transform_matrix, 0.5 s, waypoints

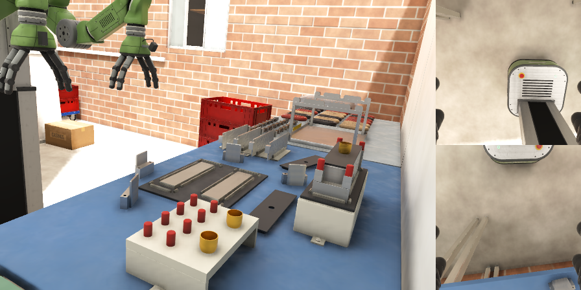R 383 -71 207, 0 0 -100, 0 100 0, 126, tips 18 -74 147, 18 74 147, -18 74 147, -18 -74 147. L 397 232 206, 0 0 -100, 0 -100 0, 126, tips 18 74 147, 18 -74 147, -18 -74 147, -18 74 147. Base. Camera 1243 -479 325, -55 79 -27, 80 59 8
right matrix: -1.000 -0.001 -0.001 0.383 -0.001 1.000 -0.001 -0.071 0.001 -0.001 -1.000 0.207; gripper: 0.126; thumb: 0.018 -0.074 0.147; index: 0.018 0.074 0.147; middle: -0.018 0.074 0.147; ring: -0.018 -0.074 0.147
left matrix: 1.000 -0.001 -0.002 0.397 -0.001 -1.000 0.000 0.232 -0.002 0.000 -1.000 0.206; gripper: 0.126; thumb: 0.018 0.074 0.147; index: 0.018 -0.074 0.147; middle: -0.018 -0.074 0.147; ring: -0.018 0.074 0.147
base: 0.000 0.000 0.000

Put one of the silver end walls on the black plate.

right matrix: -1.000 -0.001 0.003 0.380 -0.001 1.000 0.000 -0.072 -0.003 0.000 -1.000 0.208
left matrix: 1.000 0.000 0.002 0.394 0.000 -1.000 0.002 0.230 0.002 -0.002 -1.000 0.208
base: 0.039 0.013 0.004
